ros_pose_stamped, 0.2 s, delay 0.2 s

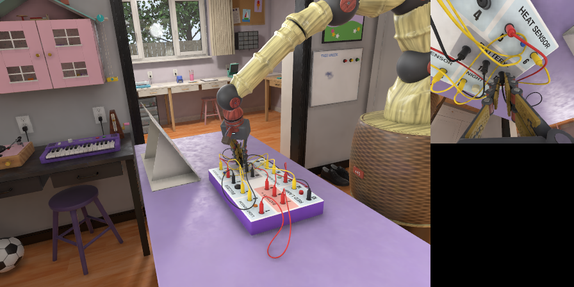R 627 -81 84, -18 -35 -92, 86 -51 2, 10. Base. Camera 799 846 490, -8 -94 -34, -99 10 -6
pose: {position: {x: 0.6266, y: -0.0811, z: 0.0840}, orientation: {x: 0.852, y: 0.483, z: -0.169, w: 0.110}}
gripper: {position: 0.0104}
base: {forward: 0.0000, left: 0.0000, turn_left: 0.000}

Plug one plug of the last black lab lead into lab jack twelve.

pose: {position: {x: 0.6264, y: -0.0819, z: 0.0824}, orientation: {x: 0.853, y: 0.482, z: -0.169, w: 0.110}}
gripper: {position: 0.0206}
base: {forward: 0.0000, left: 0.0001, turn_left: 0.000}
